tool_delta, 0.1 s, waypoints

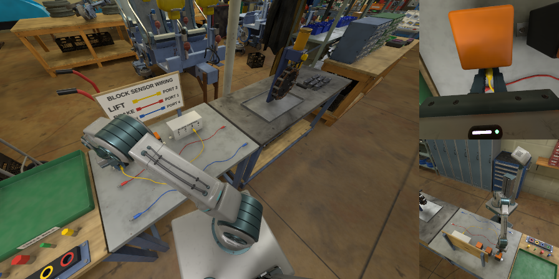R -472 655 384, 1 100 0, 80 -1 60, 13. Base. Camera 707, 0 75 66, 100 0 0

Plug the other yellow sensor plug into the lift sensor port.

R507500500501500499487 B500500500
